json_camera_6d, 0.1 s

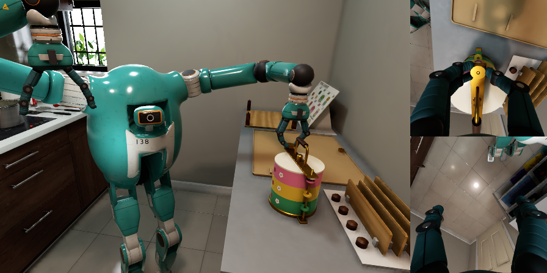R -360 -77 623, -3 93 36, 82 -18 54, 126, tips 0 -75 146, 12 74 147, -12 74 147. L 301 23 884, -3 93 36, 100 3 1, 19, tips 0 19 145, 12 -16 146, -12 -17 146. Base. Camera 519, 3 -93 -36
{"right": {"position": [-0.360, -0.077, 0.623], "rotation": [-0.566, -0.314, 0.762, 0.824, -0.181, 0.537], "gripper": 0.126, "thumb": [0.000, -0.075, 0.146], "index": [0.012, 0.074, 0.147], "middle": [-0.012, 0.074, 0.147]}, "left": {"position": [0.301, 0.023, 0.884], "rotation": [-0.001, -0.359, 0.933, 1.000, 0.029, 0.012], "gripper": 0.019, "thumb": [0.000, 0.019, 0.145], "index": [0.012, -0.016, 0.146], "middle": [-0.012, -0.017, 0.146]}, "base": [0.000, 0.000, 0.000]}

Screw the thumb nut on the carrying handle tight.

{"right": {"position": [-0.360, -0.077, 0.623], "rotation": [-0.566, -0.314, 0.762, 0.824, -0.181, 0.537], "gripper": 0.126, "thumb": [0.000, -0.075, 0.146], "index": [0.012, 0.074, 0.147], "middle": [-0.012, 0.074, 0.147]}, "left": {"position": [0.300, 0.023, 0.884], "rotation": [-0.004, -0.360, 0.933, 0.999, 0.029, 0.016], "gripper": 0.022, "thumb": [0.000, 0.022, 0.145], "index": [0.012, -0.018, 0.146], "middle": [-0.012, -0.020, 0.146]}, "base": [0.000, 0.000, 0.000]}
